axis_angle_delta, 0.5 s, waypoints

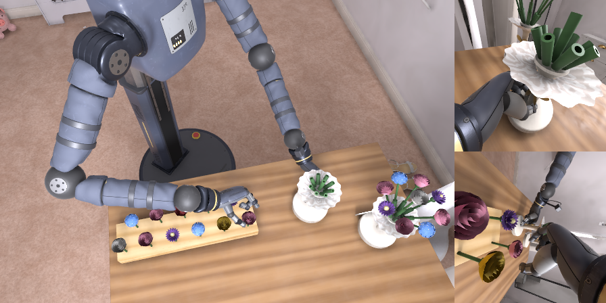R 509 -246 158, 74 -3 -67, 5 100 0, 37, tips 15 11 125, 15 83 126, 6 44 75, -10 40 66, -21 39 60. L 650 -50 42, 24 -73 -64, -95 -31 0, 7, tips 14 -31 123, 16 -63 126, 7 -44 68, -10 -40 61, -21 -40 54. Base. Camera 641 -549 1095, -28 42 -86, 84 55 -1

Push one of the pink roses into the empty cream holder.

right position: -0.1 0.0 0.0; rotation: 0.19 -0.97 -0.16 0.1; gripper: 3.7; thumb: -0.1 0.0 0.0; index: 0.0 0.0 0.0; middle: 0.0 0.0 0.0; ring: 0.0 0.0 0.0; little: 0.0 0.0 0.0
left position: -1.9 -0.6 0.1; rotation: -0.10 0.19 -0.98 0.4; gripper: 0.0; thumb: 0.3 -1.4 -0.4; index: 0.3 2.4 -0.9; middle: 0.0 0.0 -0.5; ring: 0.0 -0.1 -0.4; little: 0.0 -0.1 -0.3
base: 0.0 0.0 0.0
